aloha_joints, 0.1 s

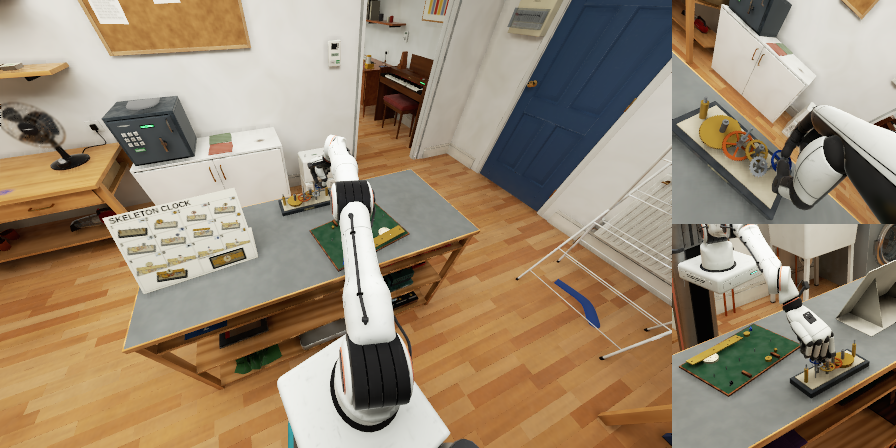R joints 26 64 40 8 50 -50, 866 -303 100, 0 0 -100, 100 -1 0, 0, tips 24 52 154, 26 79 156, 9 64 89, -15 61 79, -31 59 72. Torso joints 535. Camera 12 113 783, 60 -36 -72, -52 -86 0
[0.447, 1.118, 0.698, 0.142, 0.881, -0.866, 0.00, 0.024, 0.052, 0.154, 0.026, 0.079, 0.156, 0.009, 0.064, 0.089, -0.015, 0.061, 0.079, -0.031, 0.059, 0.072, 0.535]

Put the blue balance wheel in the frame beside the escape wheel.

[0.446, 1.125, 0.699, 0.147, 0.872, -0.868, 0.00, 0.026, 0.058, 0.152, 0.027, 0.073, 0.153, 0.009, 0.063, 0.089, -0.015, 0.061, 0.079, -0.031, 0.059, 0.073, 0.535]
